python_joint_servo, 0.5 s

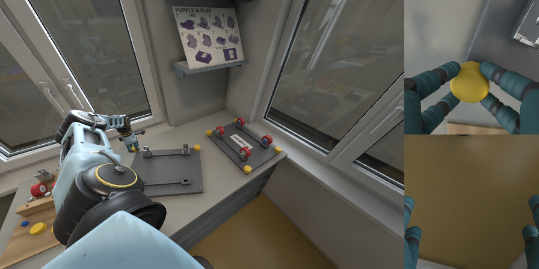R joints 52 92 -120 132 32 -45 56, 173 -337 650, 1 0 -100, 99 16 1, 112, tips 19 -66 131, 19 66 131, -19 66 131, -19 -66 131. L joints 46 90 -94 47 124 -50 17, 235 763 728, 4 12 -99, -35 -93 -12, 18, tips 19 15 130, 19 -19 130, -19 -20 130, -19 16 130. Torso joints 631. Base. Head 44 41. Camera 112 60 1340, 54 53 -65, 70 -72 0
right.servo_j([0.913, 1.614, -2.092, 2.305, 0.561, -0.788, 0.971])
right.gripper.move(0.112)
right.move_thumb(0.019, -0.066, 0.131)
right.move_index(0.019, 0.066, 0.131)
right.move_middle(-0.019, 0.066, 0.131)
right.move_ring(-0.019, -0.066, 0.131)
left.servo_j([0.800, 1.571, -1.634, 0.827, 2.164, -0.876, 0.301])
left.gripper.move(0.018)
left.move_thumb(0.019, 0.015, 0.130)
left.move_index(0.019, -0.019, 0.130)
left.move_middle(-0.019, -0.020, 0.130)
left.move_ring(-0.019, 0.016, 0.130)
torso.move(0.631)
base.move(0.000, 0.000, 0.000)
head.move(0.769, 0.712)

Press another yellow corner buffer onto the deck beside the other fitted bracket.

left.servo_j([0.753, 1.481, -1.650, 0.735, 2.229, -0.843, 0.270])
left.gripper.move(0.003)
left.move_thumb(0.018, 0.004, 0.126)
left.move_index(0.020, 0.001, 0.122)
left.move_middle(-0.018, 0.002, 0.121)
left.move_ring(-0.018, -0.005, 0.120)
head.move(0.766, 0.714)
